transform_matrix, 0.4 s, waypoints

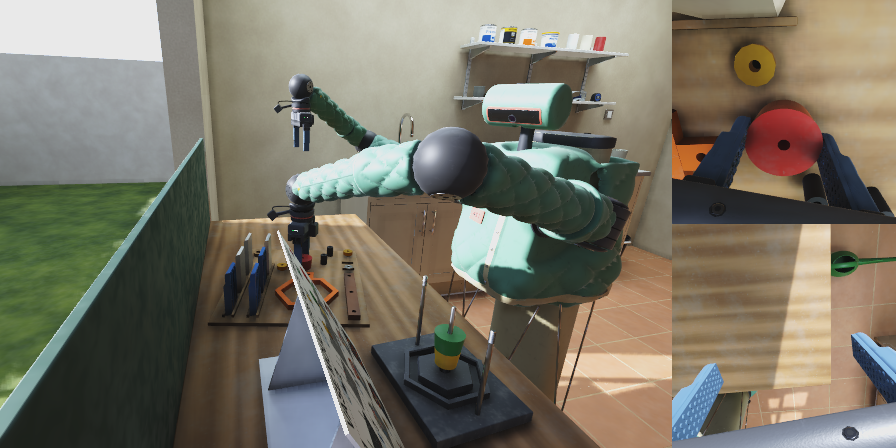R 568 -558 1174, 0 0 -100, 0 -100 0, 110. L 690 -161 898, 0 0 -100, -59 -81 0, 57. Camera 991 786 1344, -37 -87 -32, -92 38 3
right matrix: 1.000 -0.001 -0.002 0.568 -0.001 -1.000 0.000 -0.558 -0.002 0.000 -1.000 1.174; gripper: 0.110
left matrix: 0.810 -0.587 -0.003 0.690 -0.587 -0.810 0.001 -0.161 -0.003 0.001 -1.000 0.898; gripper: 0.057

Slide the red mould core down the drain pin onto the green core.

right matrix: 1.000 -0.001 -0.001 0.568 -0.001 -1.000 -0.001 -0.557 -0.001 0.001 -1.000 1.175
left matrix: 0.810 -0.587 -0.001 0.690 -0.587 -0.810 -0.002 -0.161 0.000 0.003 -1.000 0.904; gripper: 0.047
